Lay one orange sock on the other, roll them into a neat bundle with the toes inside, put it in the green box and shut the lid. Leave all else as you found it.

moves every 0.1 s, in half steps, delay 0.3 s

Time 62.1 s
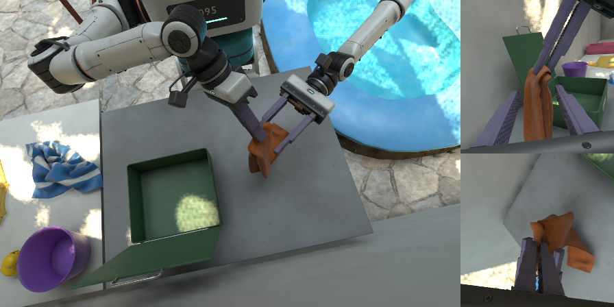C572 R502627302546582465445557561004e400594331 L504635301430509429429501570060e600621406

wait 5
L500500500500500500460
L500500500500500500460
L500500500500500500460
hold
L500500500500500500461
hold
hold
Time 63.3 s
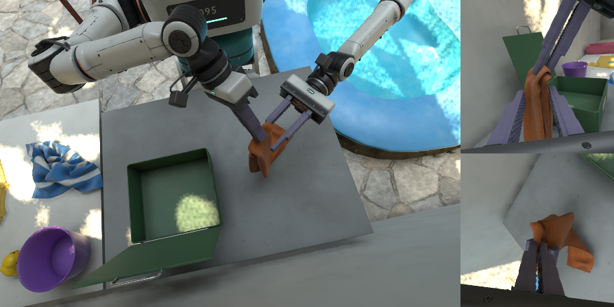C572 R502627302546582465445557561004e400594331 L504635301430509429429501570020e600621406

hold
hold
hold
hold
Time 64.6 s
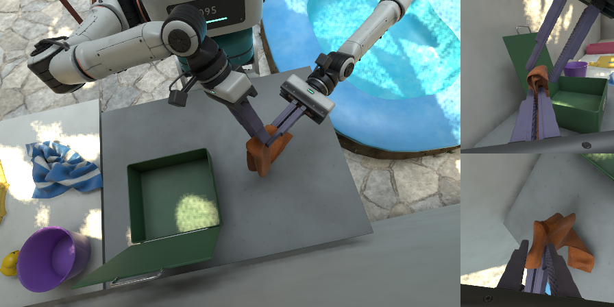C572 R502627302546581465445557561029e399594331 L504635301430509429429501570004e600621406

R476474505
R479480503502500500518 L500500500505500505500
R483488502 L500500500516500518500
R484494498500500500536 L498500500533498534500e500478498
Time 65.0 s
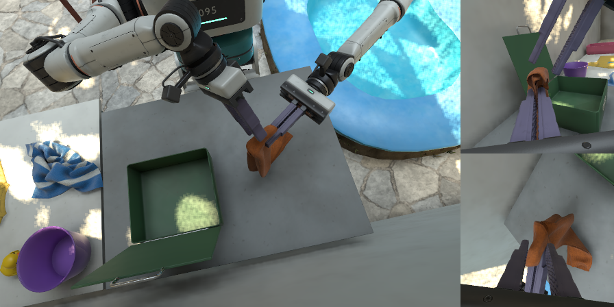C572 R500624303546581465445558561029e397593331 L504635301430509429429501570004e600621406

R484498498 L498500500555494555500
R486502497500500500538 L500500500570492571500
R486504497 L500500500574490574500
R488504497500500502518 L500500500574490574500
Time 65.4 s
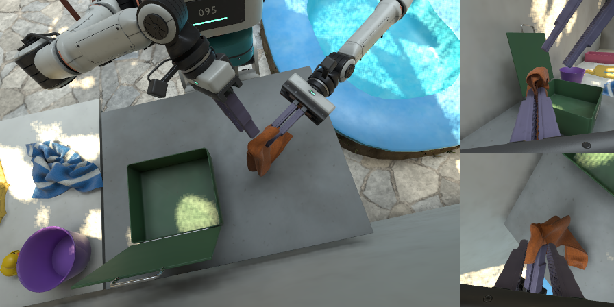C572 R495620303546581465445557561055e393592332 L504635301429509430430473567004e600618405

R488502497 L500500502573490576500
R488502497 L500500500573488576500
L500500500571488575500
L500500500571488575500
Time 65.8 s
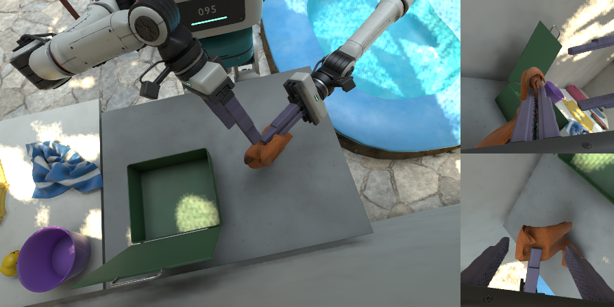C572 R492621303546582465445557561100e391593332 L504635301430509429461412528004e600616405

L500500500571488575500
L498500500571490577500
L500500500571490577500
L502500500571490575500
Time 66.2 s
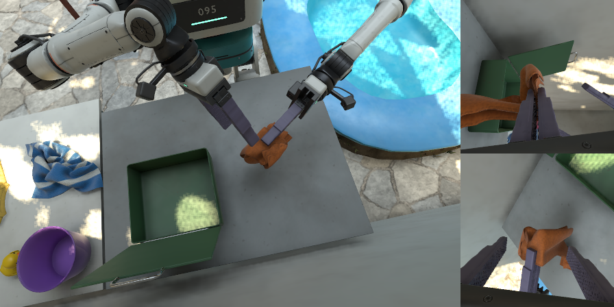C572 R491621302546582465445557561100e390593332 L505635301431509428509403479004e600617406

L500498500571490575500
L500500500571490577500
L500500500571490577500
L500498500571490577500
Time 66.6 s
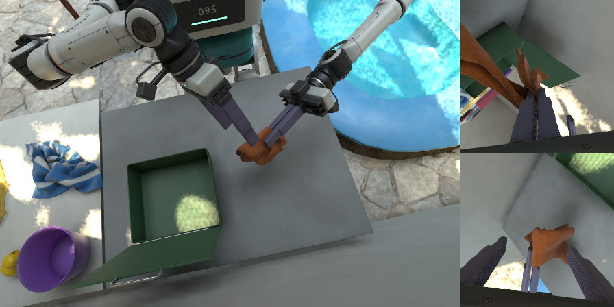C572 R491621302546582465445557561100e390593332 L504635301431509428563457435004e600619406

L500498500571492577500
L500500500571492577500
L500500500571492575500
L500500500571492575500
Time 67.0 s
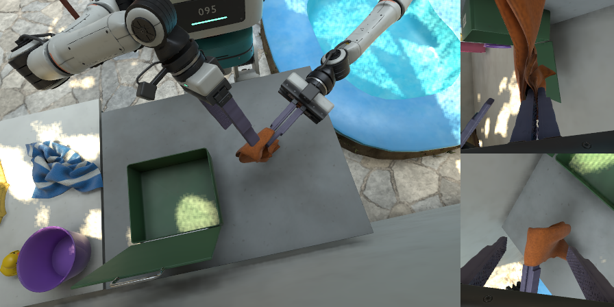C572 R491621302546582465445557561100e390593332 L504635301431509428570536438004e600621406

L500500500571492575500
L500500500563492565500
L500500500547496547500
L498500500528498529500
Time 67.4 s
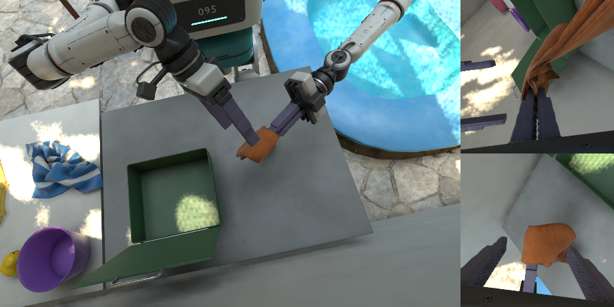C572 R491621302546582465445557561100e390593332 L504635301431509429533592479004e600622406

L500500500
hold
L500500500500500500500
hold
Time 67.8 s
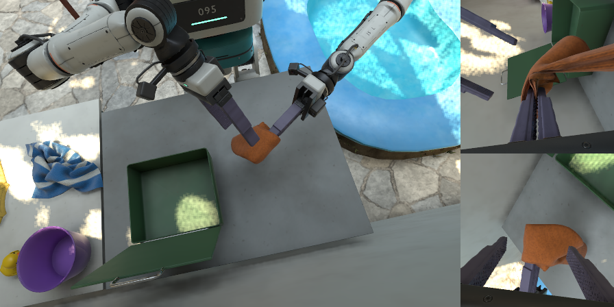C572 R491621302546582465445557561100e390593332 L504635301430509429503599510004e600622406

hold
hold
hold
L500500500513498515500
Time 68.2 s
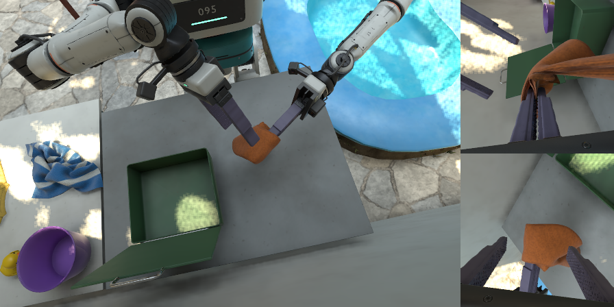C572 R491621302546582465445557561100e390593332 L504635301430509429503599510004e600622406

L500500500530496531500
L500500500550494550500
L500500500565492566500
L500500500570490573500
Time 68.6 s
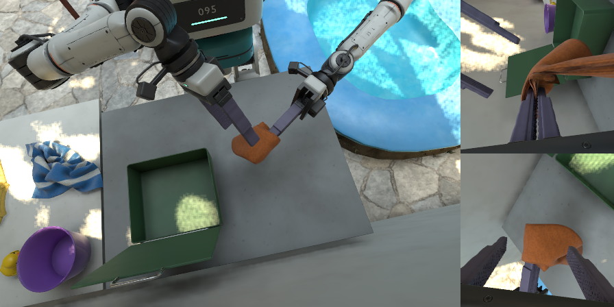C572 R491621302546582465445557561100e390593332 L504635301430509429495598517004e600622406

L500500500570490573500
L500500500570490573500
L500500500572490573500
L500500500572492573500
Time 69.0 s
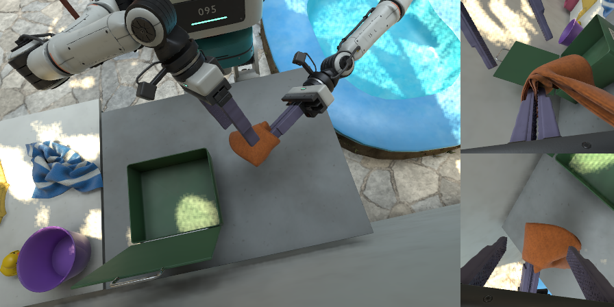C572 R491621302546582465445557561100e390593332 L504635301430509429450565557004e600622406

L500500500570492573500
L500500500570490573500
L500500502572490573500
L500500502571492575500
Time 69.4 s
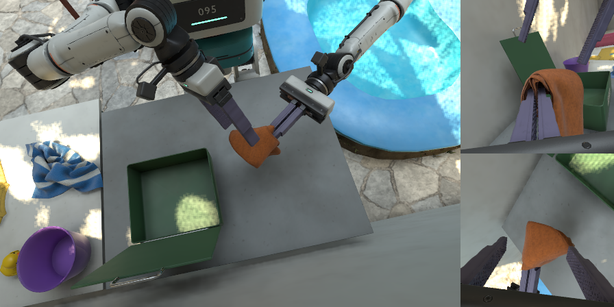C572 R491621302546582465445557561100e390593332 L504635301430509429429502570004e600622406

L500500500569490575500
L500500498570490573500e500518500
L500500500570492573500
Re500502500 L498500502570492573500e500520502
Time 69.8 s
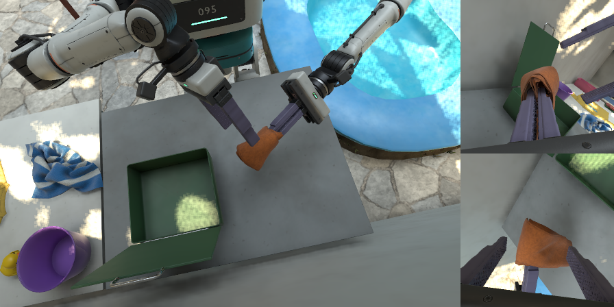C572 R491621302546582465445557561100e390593332 L504635301430509429449424540004e600623406

L500500500570490573500e502520502
L500500500572490573500
L498498500568490571500e500508500
L498500500555492557500
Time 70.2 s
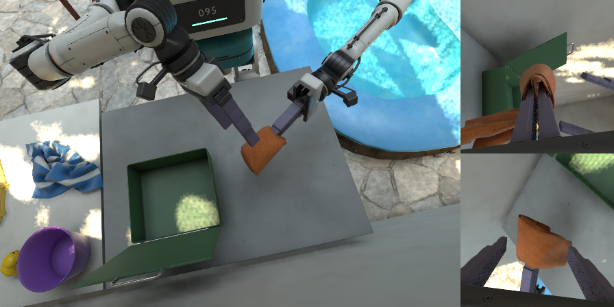C572 R491621302546582465445557561100e390593333 L504635301430509429500401487004e600627407

L500502500538494541500
L500500500520496521500
hold
hold
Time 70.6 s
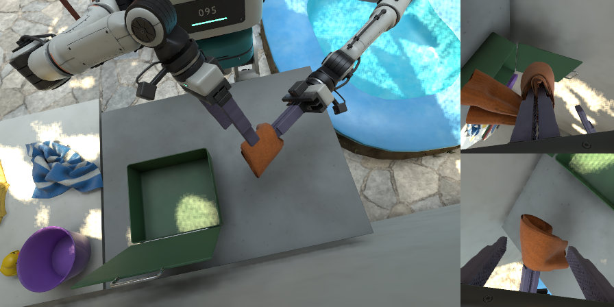C572 R491621302546582465445557561100e390593333 L504635301430509429544427447004e600628407

hold
hold
hold
hold
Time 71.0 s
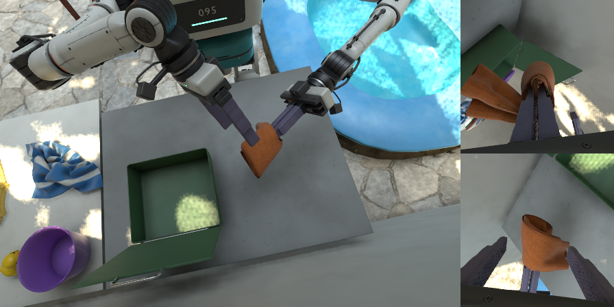C572 R491621302546582465445557561100e390593333 L504635301430509429548432444004e600628406

hold
hold
hold
hold
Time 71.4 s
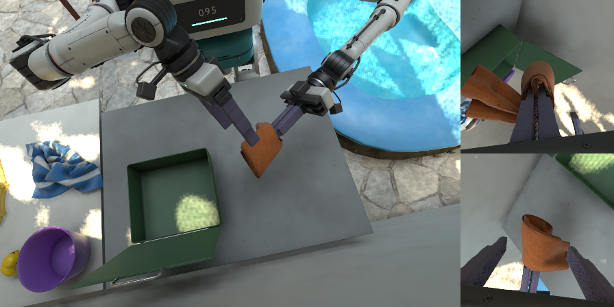C572 R491621302546582465445557561100e390593333 L504635301430509429548432444004e600628406

R518524492
R538550486500500498500
R543560483
R538554484
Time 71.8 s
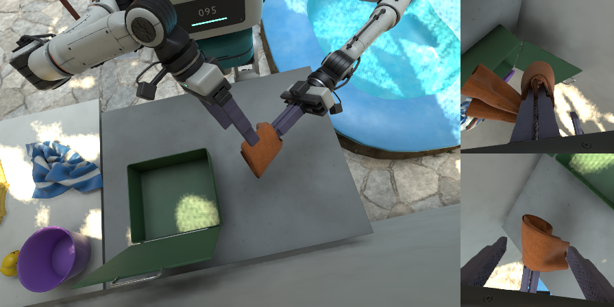C572 R491622302546582465445557561100e392594332 L504635301430509429548432444004e600628406

R534548485
R532546485
R526544483
R522538484500500500460
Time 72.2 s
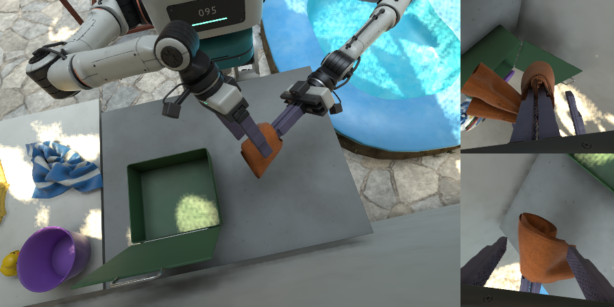C572 R500634299546582465445557561100e398600329 L504635301430509429548432444004e600628407

R512522490500500500460
R505506497500500498460
hold
R498498500500500500460
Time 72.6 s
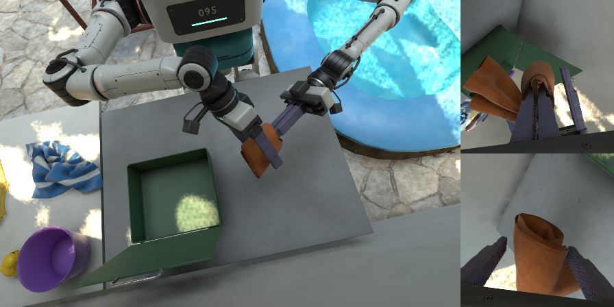C572 R506643295546582465445557561100e402603328 L504635301430509429548432444004e600628407

R500498500500500500490
R500498500500500500490
R500500500500500500490
R500500500500500500490 L500500500
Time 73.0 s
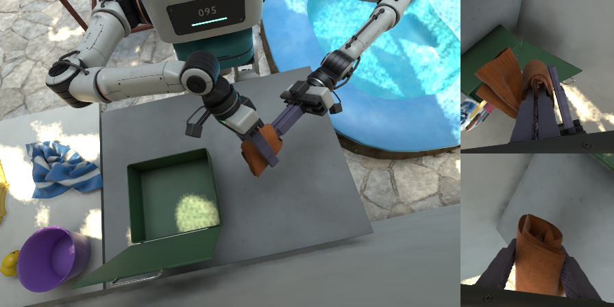C572 R506643295546582465446557561060e401604328 L504635301430509429548432444004e600628407

R500500500500500500490
R500500500500500500490
R500500500500500500490
R500500500500500500490
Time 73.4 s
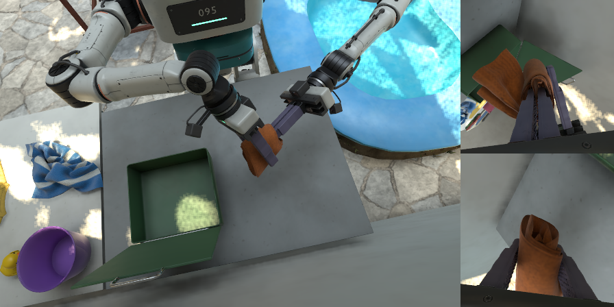C572 R506643295546582465446557561044e401604328 L504635301430509429548432444004e600628407

R500500500500500500490
R503500503502498500490
R503498505502498500490
R505498505500500500490
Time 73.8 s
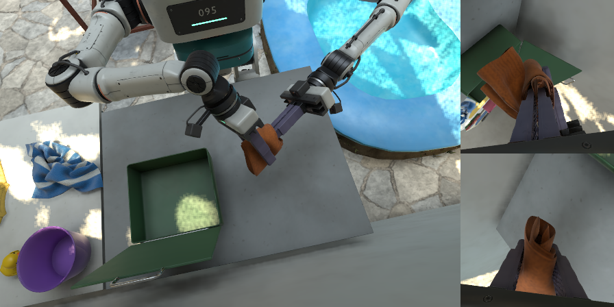C572 R505643294546581465446557561030e401604328 L505635301431509429548433444004e600628407

R505498505500500500490
R505498507500498500490
R505498507500498500490
R507498506502498500491
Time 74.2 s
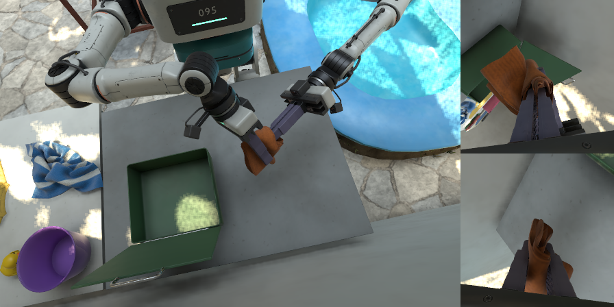C572 R505643294546581465446557562020e401604328 L505635301431509428548433444004e600628407

R507500506502498500491
R507498506500500500491
R505498507
hold
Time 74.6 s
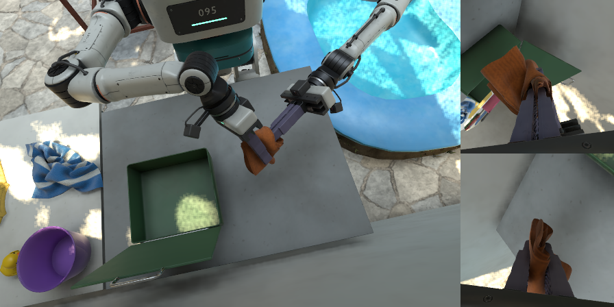C572 R505643294546581465445557561018e401604328 L505635301431509428549433444004e600628407

R507500508502498500500
hold
hold
L496500499498502500510
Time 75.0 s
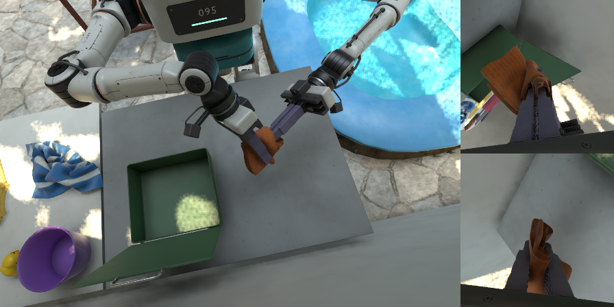C572 R505643294546581464446558561018e401604328 L505635302431509429549433444004e600628407

L496500499498502500509
R505498505
hold
hold
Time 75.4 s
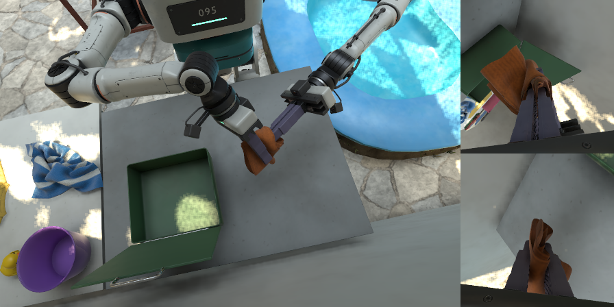C572 R505643294546581465446558561018e401604328 L505635302430509429549433444004e600628407

hold
hold
hold
R505498503 L499504504500500498500
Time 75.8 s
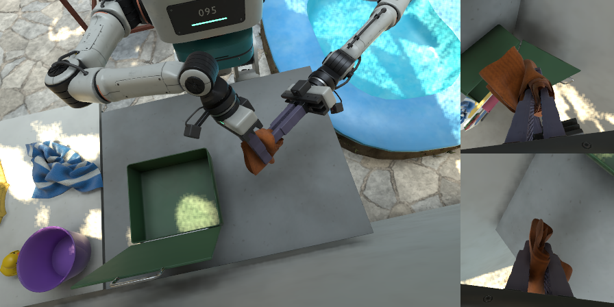C572 R505643294546582465445557561017e401604328 L505635301431509429549432445012e600628407

R504498501 L504502509
R498498498 L513502517500498498500
R495500493 L519502525500496498500
R492500490 L524500528501496496500
R492502492 L526500528501494496500
R492502492 L524500528499494496500
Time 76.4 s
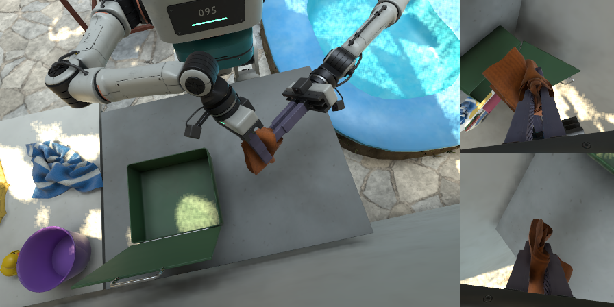C572 R505643294546582465445557561016e401604328 L507635303431509428549432445013e601627410

R492502492 L523500526498494498500
R493500494 L518500520500496498500
R497500497 L511500515500498498500
R498500498
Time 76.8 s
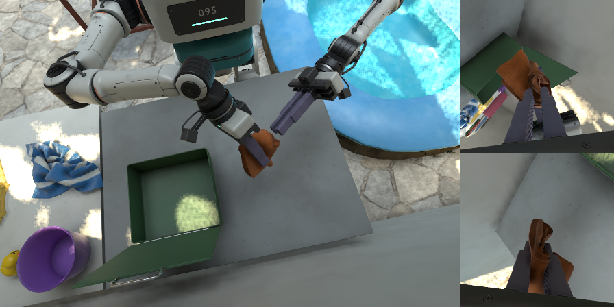C572 R503644292546581465445557561016e399605328 L513635310435511425549431447013e602625422

hold
hold
L500500500
hold
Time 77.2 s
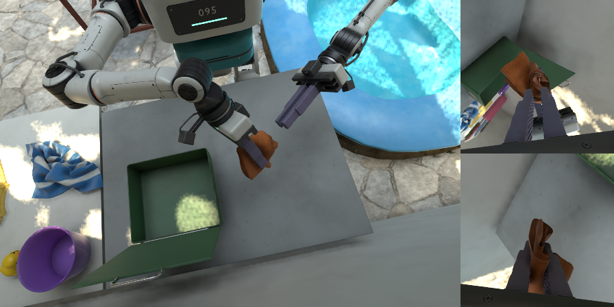C572 R502644291546582465445557561016e399605328 L515635313436512424549430448013e602624425

hold
hold
hold
hold
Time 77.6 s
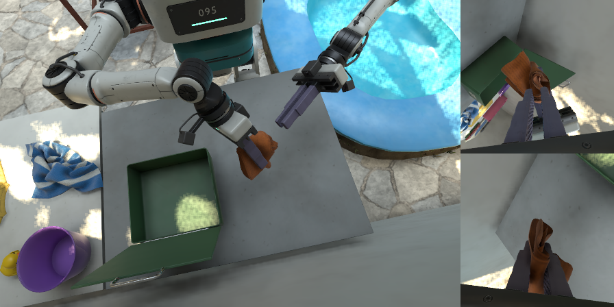C572 R502644291546582465445557561016e399605328 L515635313436512424549430448013e602624425

hold
hold
hold
hold
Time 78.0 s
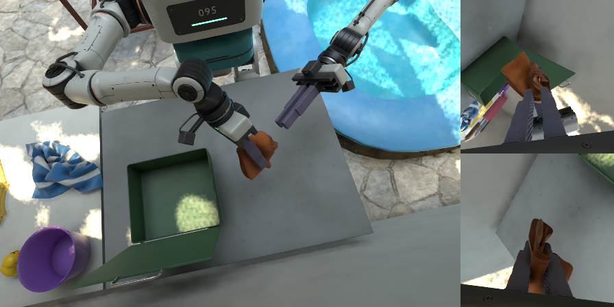C572 R502644291546582465445557561016e399605328 L515635313436512424549430448013e602624425

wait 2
R463496492501516504500
R426490482503532507500
R411490476503534507500
R410494474503532507500e458480513 L500500500500500500537
R405498467503530507500
R400500461503528507500
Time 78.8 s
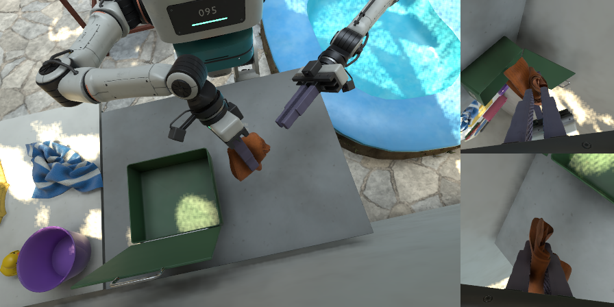C572 R492642289539583460453555569016e392602329 L515635313436512424549430448013e602624425

R395506454503524507500
R394508450501522504500
R392510449501520504500
R394512450501520504500
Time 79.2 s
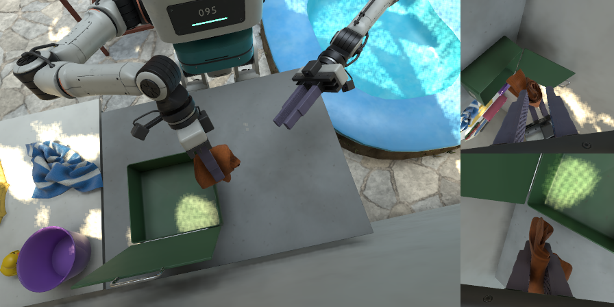C572 R470642281525585454467552579016e381601333 L515635313436512424549430448050e602624425

R404520452501518504500
R417534457501516504500
R443556463502512502500
R468574468502508502500e489522502
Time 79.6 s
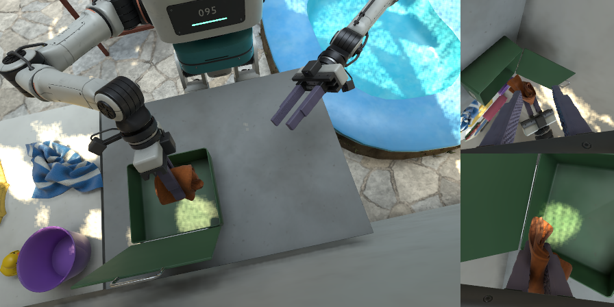C572 R447645270516586452477551583016e370604336 L515635313436512424549430448050e602624425

R485584484506506501500
R494584501510504502500
R495574521518500504500
R494558538527500506500
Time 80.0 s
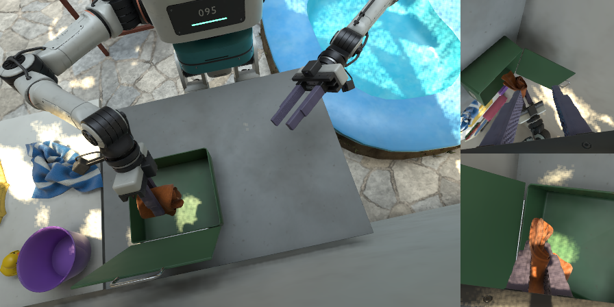C572 R436656263510587452481549585016e368608337 L515635313436512424549430448050e602624425

R491544549534502505500
R490538553536500506500
R488534553537500508500
R489530549537500508500
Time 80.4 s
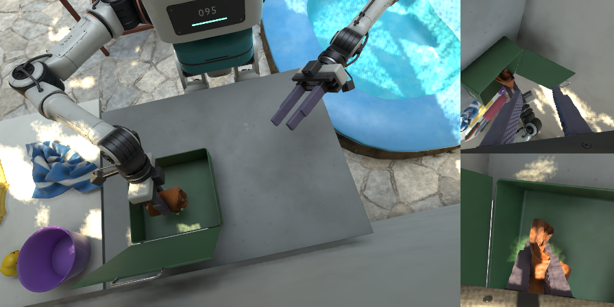C572 R434673268507594467481534592016e370614335 L515635313436512424549430448050e602624425

R490526547537500508500
R493522541535500508540
R496512526521502505540
R498504510508502502540
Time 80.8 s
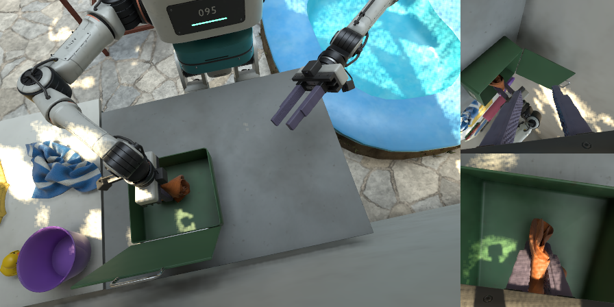C572 R432680278502599490479510597016e373615333 L515635313436512424549430448050e602624425

R498500502502500502540
R498500498502500502531
R500500498500500500500
hold
